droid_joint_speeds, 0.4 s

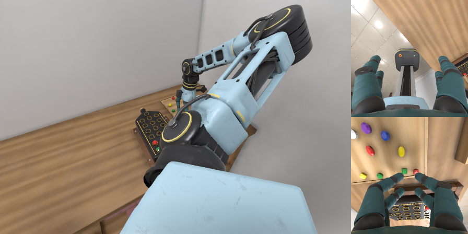R joints 50 136 -91 106 -59 54 11, 144 -609 79, 10 8 -99, -59 81 0, 21, tips 19 -19 131, 19 18 131, -19 19 131, -19 -19 131. L joints 127 3 -99 68 -54 98 -26, 445 -37 348, 0 0 -100, 0 -100 0, 112, tips 19 66 131, 19 -66 131, -19 -66 131, -19 66 131. Torso joints 600. Base. Head -77 44. Camera 69 -82 564, 15 -70 -70, -98 -22 0

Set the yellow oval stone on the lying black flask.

[0.15, -0.14, -0.21, -0.25, 0.03, -0.04, -0.14, 0.81, 0.000, 0.000, 0.000, 0.000, 0.000, 0.000, 0.000, 0.000, 0.000, 0.000, 0.000, 0.000, 0.00, 0.00, 0.00, 0.00, 0.00, 0.00, 0.00, 0.00, 0.000, 0.000, 0.000, 0.000, 0.000, 0.000, 0.000, 0.000, 0.000, 0.000, 0.000, 0.000, -0.001, 0.000, 0.000, 0.000, 0.00, 0.00]
